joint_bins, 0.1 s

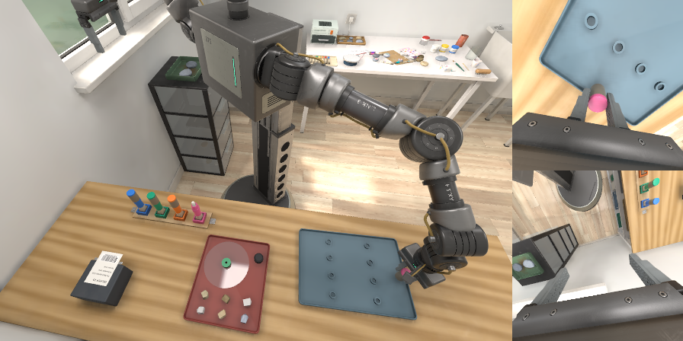R joints 158 25 -121 116 -74 54 -138, 390 -227 1351, 1 -9 -100, 79 61 -5, 110. L joints 103 112 -140 60 -53 14 -156, 29 810 850, 0 0 -100, -35 -94 0, 29. Torso joints 826. Base. Camera 522 675 1646, -39 -50 -78, -78 63 -2

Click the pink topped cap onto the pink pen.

128 128 128 128 128 128 128 255 118 132 145 144 121 120 135 1 128 128 128 128
